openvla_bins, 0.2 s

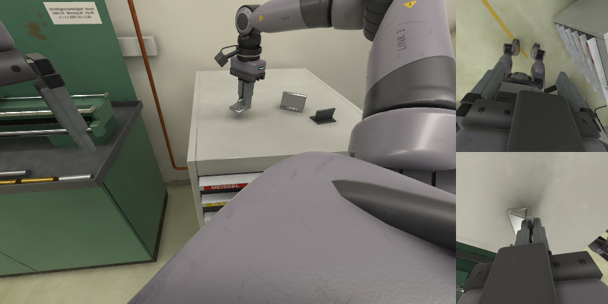R 54 -166 593, -1 76 65, 68 49 -55, 9. L -193 14 173, 0 76 65, 64 -50 59, 94. Camera 1325, 0 -76 -65

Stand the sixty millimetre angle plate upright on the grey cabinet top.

157 130 109 128 128 128 0 128 128 128 128 128 128 255
